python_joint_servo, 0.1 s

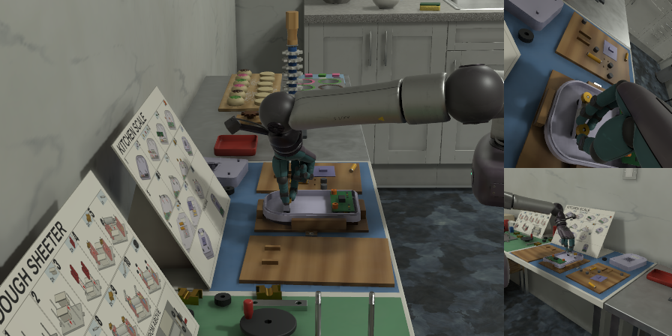R joints -75 78 -78 82 -141 -77 -89, 514 199 57, 1 1 -100, 5 -100 -1, 9, tips 13 32 124, 24 55 125, 6 58 125, -10 42 56, -22 41 51. Torso joints 638. Base. Camera 60 1636 641, 33 -89 -33, -94 -34 -2
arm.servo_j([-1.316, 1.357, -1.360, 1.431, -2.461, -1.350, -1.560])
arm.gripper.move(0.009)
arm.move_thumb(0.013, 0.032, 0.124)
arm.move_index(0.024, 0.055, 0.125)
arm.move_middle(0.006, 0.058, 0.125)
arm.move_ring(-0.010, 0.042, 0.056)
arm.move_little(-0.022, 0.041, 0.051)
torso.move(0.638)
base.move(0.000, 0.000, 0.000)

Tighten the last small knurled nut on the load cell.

arm.servo_j([-1.105, 1.396, -1.348, 1.173, -2.364, -1.774, -1.042])
arm.gripper.move(0.000)
arm.move_thumb(0.016, 0.040, 0.122)
arm.move_index(0.023, 0.050, 0.124)
arm.move_middle(0.006, 0.054, 0.124)
arm.move_little(-0.021, 0.041, 0.052)
